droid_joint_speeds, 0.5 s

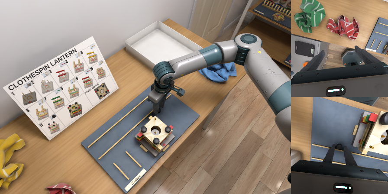R joints 77 64 -86 108 -98 84 -118, 550 -402 50, 0 0 -100, 30 95 0, 36. L joints 111 35 -98 81 -74 96 -134, 677 244 304, 0 0 -100, 0 -100 0, 128. Torso joints 738. Base. Camera 444 99 898, 18 -52 -83, -93 -37 3

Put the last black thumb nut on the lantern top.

[-0.06, -0.01, -0.01, -0.03, -0.03, -0.07, -0.02, 1.00, 0.00, 0.00, 0.00, 0.00, 0.00, 0.00, 0.00, 0.00, 0.000, 0.000, 0.000, 0.000]
